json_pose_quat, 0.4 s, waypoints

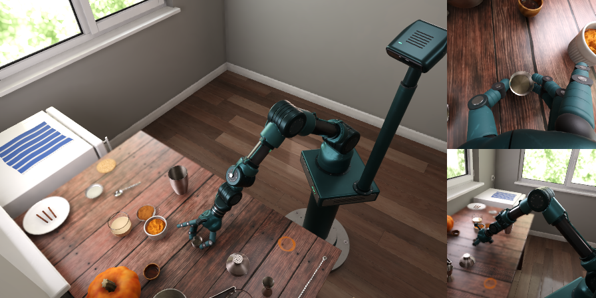R 723 356 832, 60 34 -73, 60 -79 12, 38, tips 0 -30 144, 35 93 137, 12 26 146, -12 25 146, -35 92 138. Camera 636 1002 1988, -5 -71 -71, -99 11 -4
{"arm": {"position": [0.723, 0.356, 0.832], "rotation": [0.060, -0.874, -0.316, -0.365], "gripper": 0.038, "thumb": [0.000, -0.030, 0.144], "index": [0.035, 0.093, 0.137], "middle": [0.012, 0.026, 0.146], "ring": [-0.012, 0.025, 0.146], "little": [-0.035, 0.092, 0.138]}}

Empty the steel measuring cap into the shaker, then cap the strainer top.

{"arm": {"position": [0.729, 0.316, 0.902], "rotation": [0.047, -0.870, -0.350, -0.345], "gripper": 0.023, "thumb": [0.000, -0.024, 0.142], "index": [0.035, 0.088, 0.140], "middle": [0.012, 0.020, 0.145], "ring": [-0.012, 0.022, 0.145], "little": [-0.035, 0.083, 0.142]}}
